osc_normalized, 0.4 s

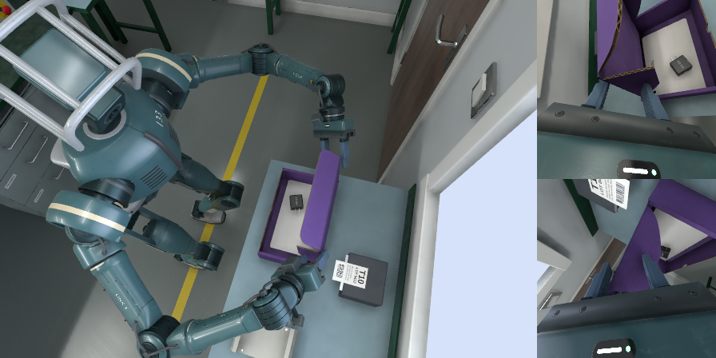R 570 -140 198, 29 71 -64, -76 -23 -60, 53. L 571 134 198, 28 -72 -64, -75 24 -61, 53. Base. Camera 551 -303 1024, -16 38 -91, 96 27 -6

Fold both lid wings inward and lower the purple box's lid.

[-0.368, -0.001, -0.075, -0.003, -0.002, 0.004, 0.14, -0.366, 0.012, -0.073, 0.000, 0.000, -0.007, 0.13, 0.000, 0.000, 0.000]
